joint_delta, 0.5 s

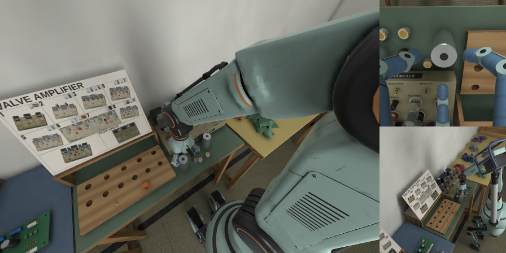R joints -12 -8 133 -3 44 -46, 279 61 128, 0 0 -100, 49 87 -1, 64, tips 0 -40 147, 34 19 146, -35 20 146. Torso joints 184. Base. Camera 43 170 629, 55 -34 -77, -52 -85 0

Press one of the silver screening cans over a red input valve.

R501510515501478500495t500505500i496498500m504498500 B500500500
